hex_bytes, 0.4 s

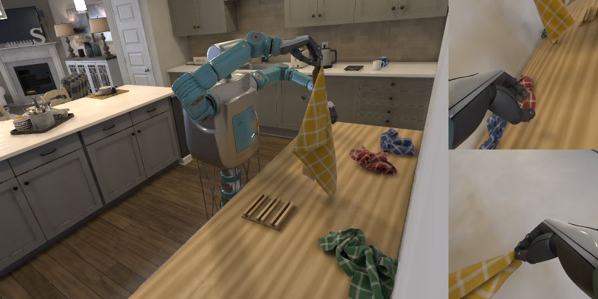R 302 183 1018, 64 71 -28, 76 -63 14, 0, tips 15 40 125, 22 50 126, 5 48 125. L 509 589 1469, 7 98 -18, -34 19 92, 28, tips 15 -25 124, 21 -68 125, 4 -68 125. Base. Camera 1616, -5 43 90, 99 11 0

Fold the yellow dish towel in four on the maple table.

82281D7D781283B501FFF800800800800800800800800800800800800800800800B60800800800800800800800800800800800800
